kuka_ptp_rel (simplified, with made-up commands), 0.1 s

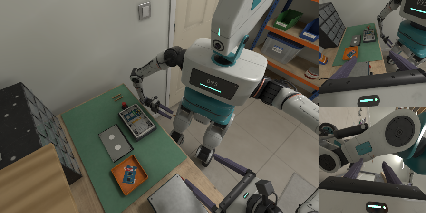R joints 17 51 -122 58 21 83 -99, 61 -221 636, 1 100 -9, 0 9 100, 74. L joints 117 39 -120 71 -11 84 -91, 481 115 1099, -29 -76 -58, -94 35 0, 128. Torso joints 335. Base. Camera 680 64 1648, -51 -32 -80, -53 85 0

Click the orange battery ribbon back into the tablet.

R: GRIP(72.4)
